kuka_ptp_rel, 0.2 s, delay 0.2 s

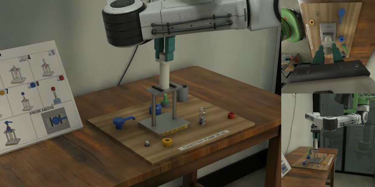R joints -61 82 83 109 -84 -99 31, 743 46 248, 0 0 -100, 98 21 0, 28. Torso joints 412. Base. Camera -343 849 663, 78 -51 -37, -55 -83 -1

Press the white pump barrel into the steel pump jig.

PTP_REL {A1 -0.42, A2 -2.28, A3 2.31, A4 -0.62, A5 2.94, A6 1.58, A7 0.81}
GRIP(18.1)
